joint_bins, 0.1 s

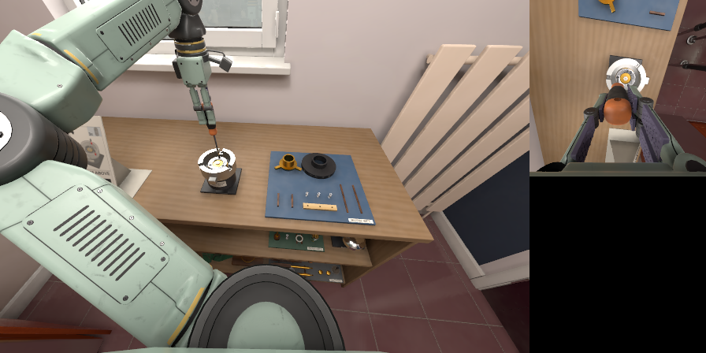R joints -68 120 77 83 61 105 64, 703 170 264, 0 1 -100, -100 -6 0, 31. Torso joints 592. Base. Camera 235 1 520, 67 1 -74, 1 -100 0

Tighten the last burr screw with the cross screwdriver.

129 124 124 128 132 131 155 46 128 128 128 128
